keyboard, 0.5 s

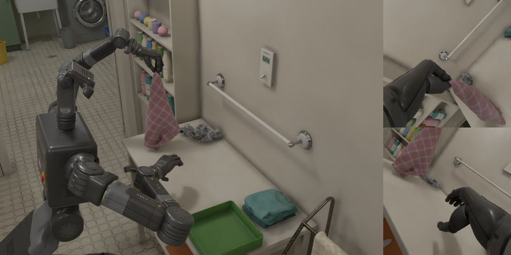R -116 1009 1367, 28 82 50, 40 -57 72, 61, tips 15 9 124, 21 84 125, 4 84 125, -13 85 122, -28 86 109. L -178 707 1719, 22 98 3, -97 22 -14, 0, tips 14 -46 124, 22 -51 126, 4 -49 125, -13 -47 122, -28 -49 109. Base. Camera 1841, -1 50 86, 100 2 0

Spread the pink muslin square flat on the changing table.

L> d14 r68 s39 i1 l7
